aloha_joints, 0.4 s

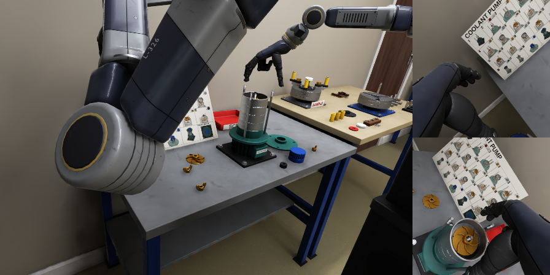R joints 54 80 -96 99 78 -49 3, 504 -140 291, -1 0 -100, 72 70 -1, 96, tips 15 -13 123, 24 106 124, 6 106 126, -10 40 66, -21 39 59. L joints 92 41 -67 127 47 -94 8, 384 329 336, 0 0 -100, -100 0 0, 96, tips 15 12 123, 21 -106 124, 4 -106 125, -13 -107 122, -28 -104 102. Torso joints 708. Base. Camera -223 424 491, 80 -40 -43, -41 -91 8
[1.605, 0.714, -1.174, 2.219, 0.822, -1.646, 0.136, 1.00, 0.015, 0.012, 0.123, 0.021, -0.106, 0.124, 0.004, -0.106, 0.125, -0.013, -0.107, 0.122, -0.028, -0.104, 0.102, 0.935, 1.394, -1.674, 1.726, 1.361, -0.859, 0.046, 1.00, 0.015, -0.013, 0.123, 0.024, 0.106, 0.124, 0.006, 0.106, 0.126, -0.010, 0.040, 0.066, -0.021, 0.039, 0.059, 0.708, 0.000, 0.000, 0.000]

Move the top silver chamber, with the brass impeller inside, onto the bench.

[1.608, 0.713, -1.173, 2.220, 0.824, -1.647, 0.135, 1.00, 0.015, 0.012, 0.123, 0.021, -0.106, 0.124, 0.004, -0.106, 0.125, -0.013, -0.107, 0.122, -0.028, -0.104, 0.102, 0.867, 1.349, -1.694, 1.648, 1.292, -0.825, 0.075, 1.00, 0.015, -0.012, 0.123, 0.024, 0.106, 0.124, 0.006, 0.106, 0.126, -0.010, 0.040, 0.066, -0.021, 0.039, 0.058, 0.708, 0.000, 0.000, 0.000]
